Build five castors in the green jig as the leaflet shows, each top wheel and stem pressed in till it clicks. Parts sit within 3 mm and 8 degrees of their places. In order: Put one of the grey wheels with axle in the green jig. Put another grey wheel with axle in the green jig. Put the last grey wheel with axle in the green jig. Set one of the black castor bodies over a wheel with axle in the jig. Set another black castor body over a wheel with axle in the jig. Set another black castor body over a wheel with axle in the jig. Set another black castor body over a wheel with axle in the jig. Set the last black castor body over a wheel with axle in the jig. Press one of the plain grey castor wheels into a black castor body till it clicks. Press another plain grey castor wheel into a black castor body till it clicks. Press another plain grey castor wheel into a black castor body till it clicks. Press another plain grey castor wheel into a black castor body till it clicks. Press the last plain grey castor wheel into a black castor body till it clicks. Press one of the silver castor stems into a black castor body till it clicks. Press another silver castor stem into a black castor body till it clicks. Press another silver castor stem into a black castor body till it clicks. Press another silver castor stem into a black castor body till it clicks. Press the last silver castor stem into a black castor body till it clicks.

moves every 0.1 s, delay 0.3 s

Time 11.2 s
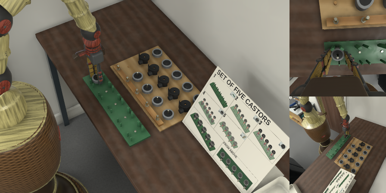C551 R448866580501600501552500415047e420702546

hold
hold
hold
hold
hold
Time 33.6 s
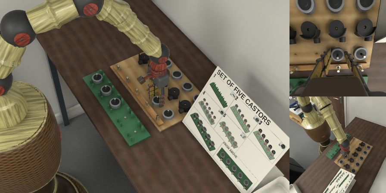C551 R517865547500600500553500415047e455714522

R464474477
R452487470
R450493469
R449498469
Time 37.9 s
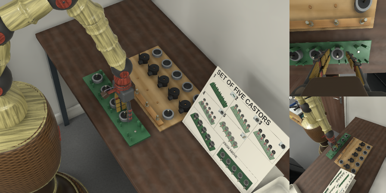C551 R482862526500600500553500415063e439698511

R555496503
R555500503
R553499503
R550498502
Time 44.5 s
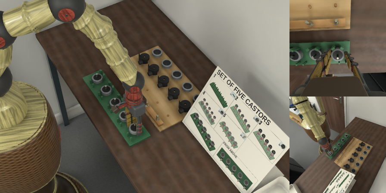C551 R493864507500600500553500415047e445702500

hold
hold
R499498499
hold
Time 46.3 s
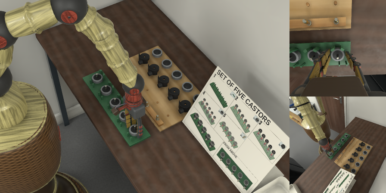C551 R493866508500600500553500415058e447704500

R502468522500499500500
R503478540500498500500
R505490553500498500500
R505497556500498500500
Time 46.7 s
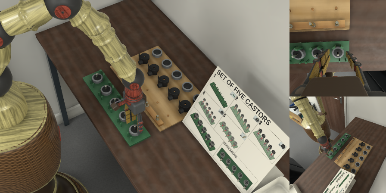C551 R493858508501600500553500415063e441698500

R504500557500497501500
R504498556501497500500
R504498556501497500500
R503499556
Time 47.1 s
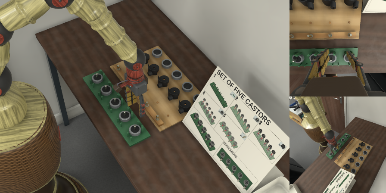C551 R495853530501600499555499417067e439697513

R504500556501498500500
R505500556501497500500
R505499556501497500500
R504499556501497500500
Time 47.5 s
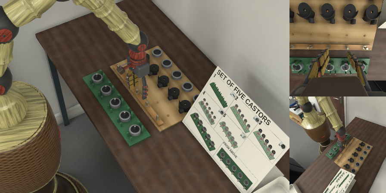C551 R497853553500600499558499419067e439701526

R504498556
R504499556501498500500
R505499556502497500500
R504499555501497500500
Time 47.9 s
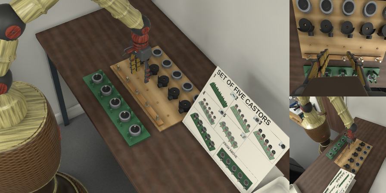C551 R499853574500600499561499421067e440705535

R504498551501498499500
R504499545501498499500
R502504531
R501508519501499500500
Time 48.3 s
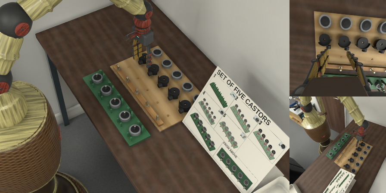C551 R500853600500600499564499423067e441715550

R500511508
R500509503
R500505500
hold
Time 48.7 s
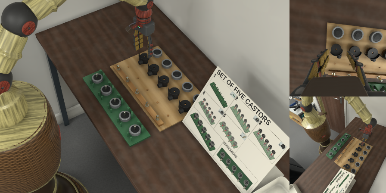C551 R501856612500600499565499424067e442722555

hold
hold
R498506498501499500500
R498513498
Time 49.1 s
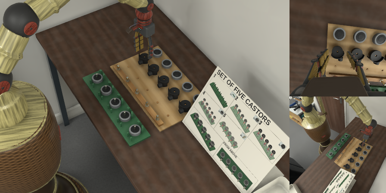C551 R502858613500600499565499424067e442723556

R498517498
R500513499501500500500
R499507499
hold
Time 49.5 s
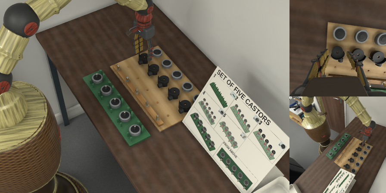C551 R501862612500600500566500425067e443724556

hold
R499498499500500500460
R499499499500500500460
R500498499500500500460
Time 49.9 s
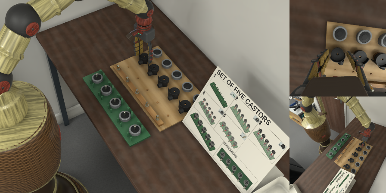C551 R501865613500600501566500425067e444727557

hold
R499498498500500500460
R499498498500500500460
R499498499500500500490
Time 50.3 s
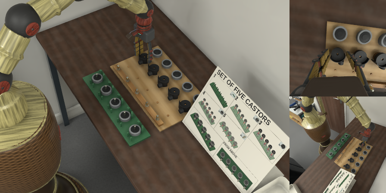C551 R502865613500600500566500425056e444727557

R499498499500500500490
R499498499500500500490
hold
hold
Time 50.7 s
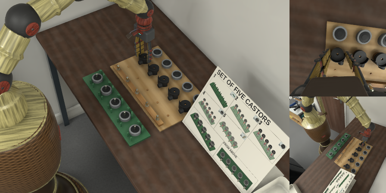C551 R502865613500600500566500425054e444727557

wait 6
R499493499
R499486499
R497474497
R492467494
R477469486
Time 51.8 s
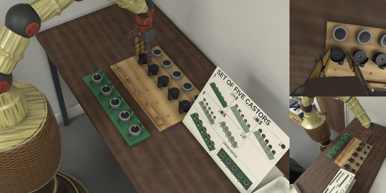C551 R501865613500600500566500425054e444727557

R462479477500500500500
R453489471
R451493470
R451496469
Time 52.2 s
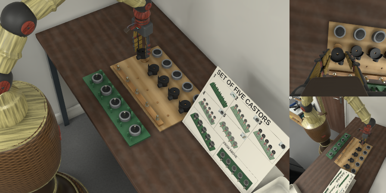C551 R496853609500600501566500425054e437713551

R451496469
R451496469
R451495470499501500500
R452495471
